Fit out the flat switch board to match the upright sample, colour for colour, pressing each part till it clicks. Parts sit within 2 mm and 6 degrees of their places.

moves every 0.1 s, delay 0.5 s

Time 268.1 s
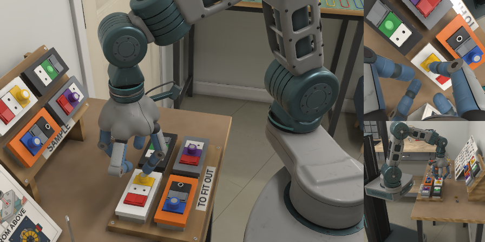C536 R474633389500600500478500403048t500467629i527500660m500534627r478500657e537542410

R523480496
R517487497
R508493498
R503497500
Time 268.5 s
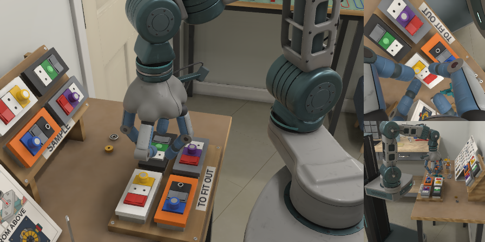C536 R487621387499600500478500403048t500467629i523500658m500534627r478500657e550539413

hold
R500500500
hold
hold
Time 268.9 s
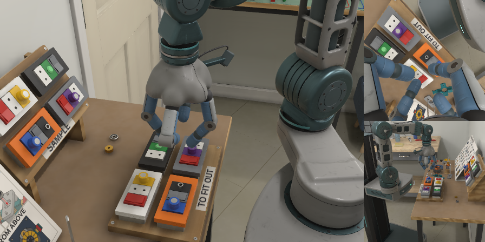C536 R496614385499600500478500403048t500467629i523500658m500534627r478500657e560538416

hold
hold
hold
hold
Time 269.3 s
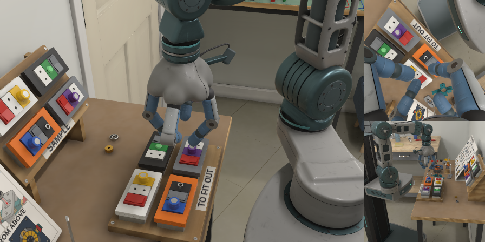C536 R496613385500600500478500403048t500467629i523500658m500534627r478500657e561538416

hold
hold
hold
hold
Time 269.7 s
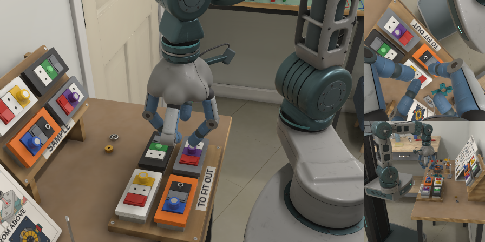C536 R496613385500600500478500403048t500467629i523500658m500534627r478500657e561538416

hold
hold
hold
hold
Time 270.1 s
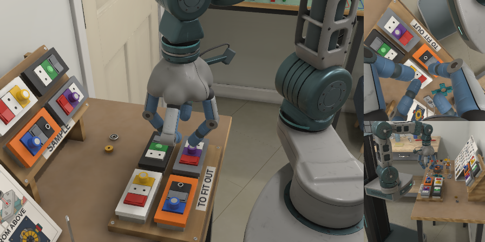C536 R496613385500600500478500403048t500467629i523500658m500534627r478500657e561538416

done
